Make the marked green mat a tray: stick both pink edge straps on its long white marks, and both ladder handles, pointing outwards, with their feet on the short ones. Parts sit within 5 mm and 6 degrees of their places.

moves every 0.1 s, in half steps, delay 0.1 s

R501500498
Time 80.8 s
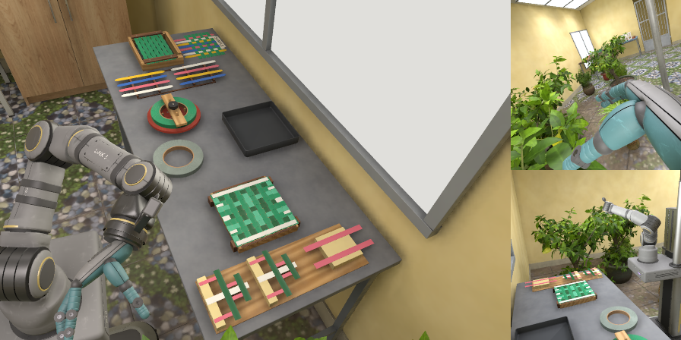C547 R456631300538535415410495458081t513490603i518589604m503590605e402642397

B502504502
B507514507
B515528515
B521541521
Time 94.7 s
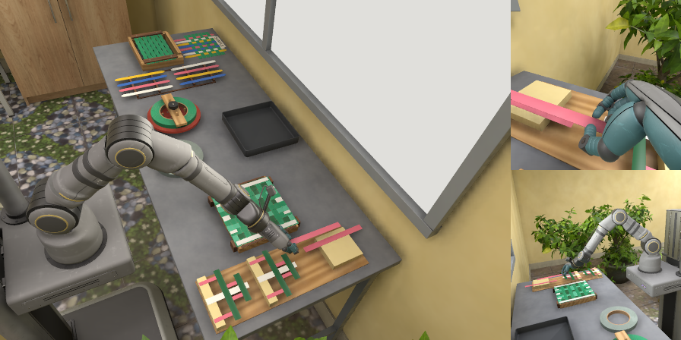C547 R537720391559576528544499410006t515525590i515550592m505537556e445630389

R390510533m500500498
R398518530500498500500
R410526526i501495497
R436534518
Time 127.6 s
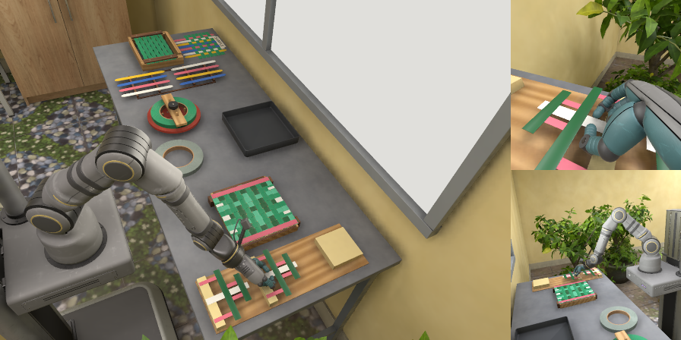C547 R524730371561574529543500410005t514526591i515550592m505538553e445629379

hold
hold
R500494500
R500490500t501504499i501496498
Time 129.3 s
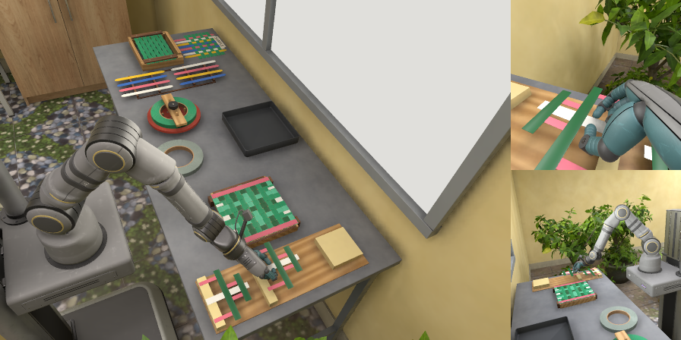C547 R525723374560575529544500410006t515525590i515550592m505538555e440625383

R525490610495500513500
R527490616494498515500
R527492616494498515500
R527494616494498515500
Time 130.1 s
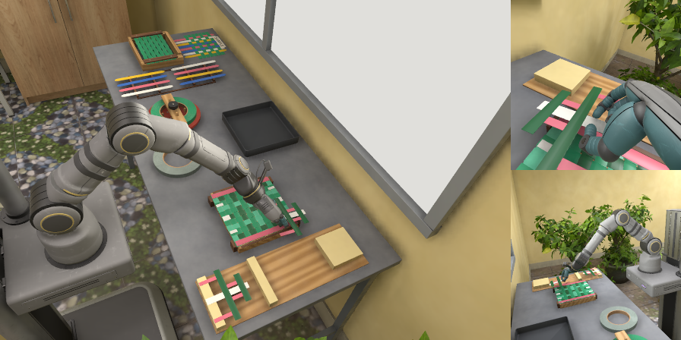C547 R534721413546586524545500411006t514526590i515550592m505538555e444632400

R524520605494498515500t501507497i501493496
R521528594495498513500
R516534567497498510500t501508497i501492496
R512534539
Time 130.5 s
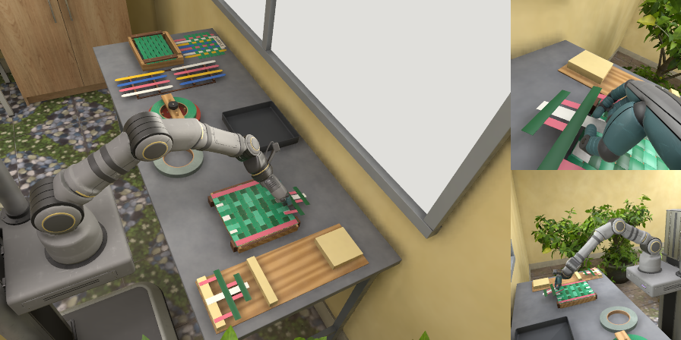C547 R537724432537590520546501411006t514525590i515550592m505537553e450643406

R504524516
Rt501506498i501495498
Rt501504498i501497498
R501498498m500500501
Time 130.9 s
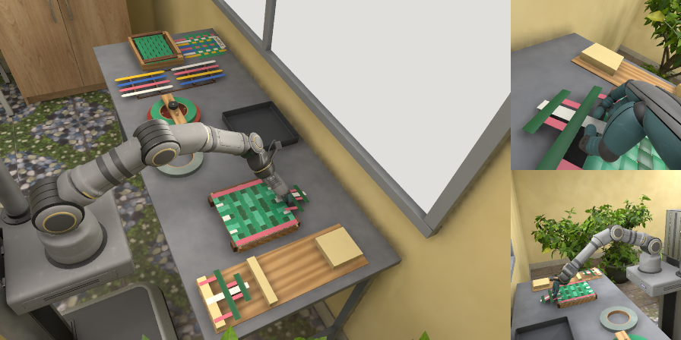C547 R539729438535591520546501411006t514525591i515550592m505537553e452650409

Rt500504498
Rm500500502
hold
hold
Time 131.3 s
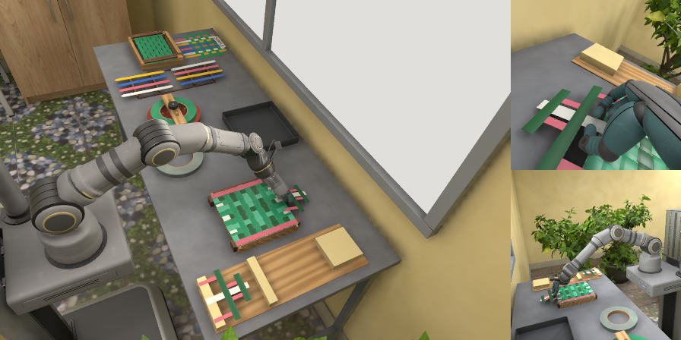C547 R539729438536591520546501411006t514526591i516550592m505537554e452650409

R500504500501504503500
R500508500501506505500
R501510498
R501510498t500503499i500497499
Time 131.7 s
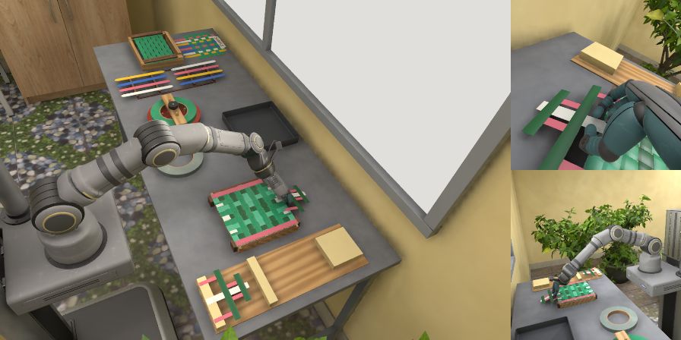C547 R539730438535592520545502411006t514526591i516550592m505537555e453651409

R501504498500502500500t500501500i500499500
Rt500499500i500501500
Rt500498500i500502500
Rt500497500i500503500
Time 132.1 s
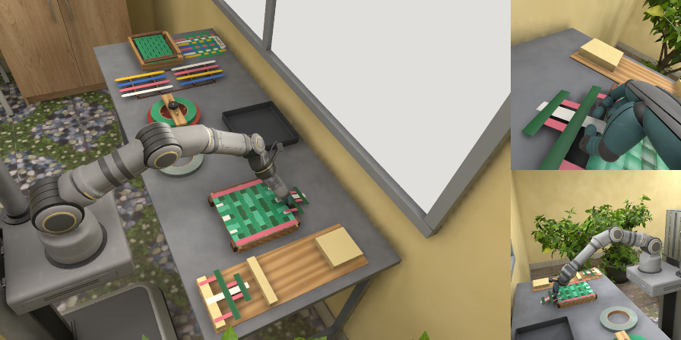C547 R539731438534592519544503410006t514525591i515550592m505538555e453652410

Rt499495501i499507500m500500502
Rt500496500i499507500m500499504
Rm500500505
Rm500500504
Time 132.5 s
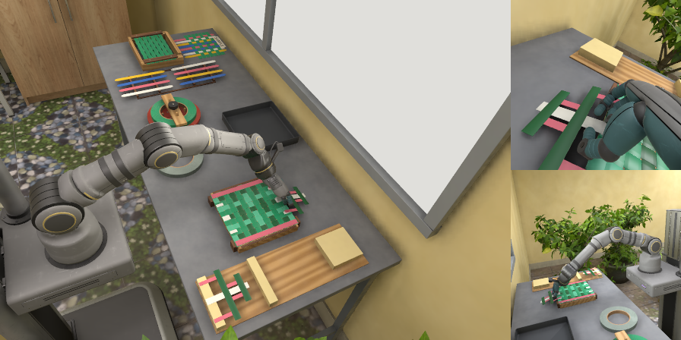C547 R539731438534592519543503410013t514521591i515556592m505537557e453652410

Rm500500503
hold
R501494498m500500502
R499490497m500500501
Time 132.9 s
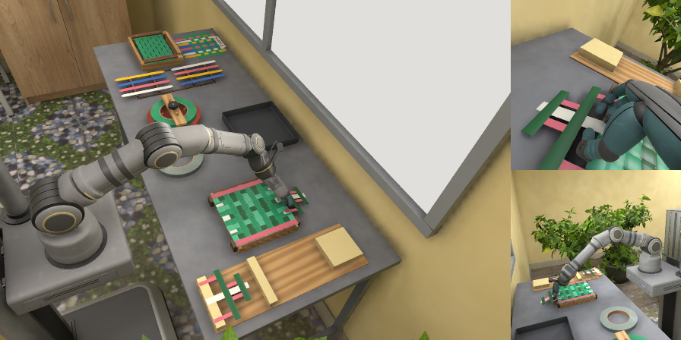C547 R539731438534592519543503410015t514520591i514559592m505537561e453652410

R497486498
R492484498t500503500i500497500
R487482495t500505500i500495500
R480482491i500495500
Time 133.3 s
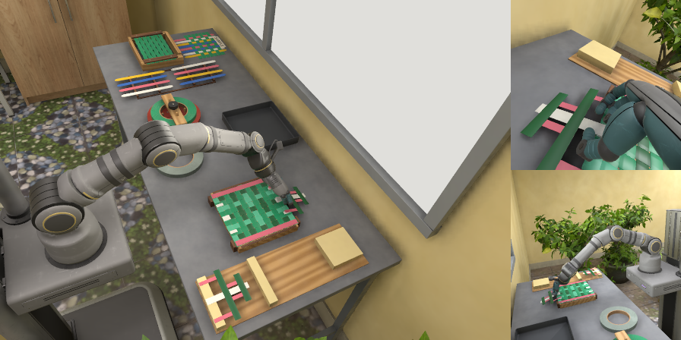C547 R538729437534592519543503410013t514521591i514557592m505537562e453650409

R475488487i501495500
R475494487i501495500
R483498493t501502500i501495500
Ri500495500
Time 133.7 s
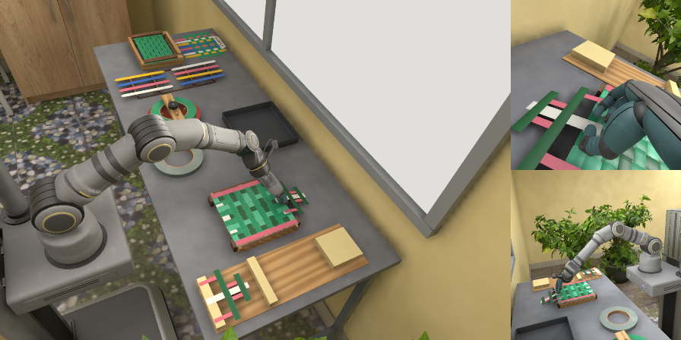C547 R534727436534592519543503410006t514525591i515551592m505537562e450645408

R498500499t500503500
Rt500503500
Rt500504500
Rt500504500
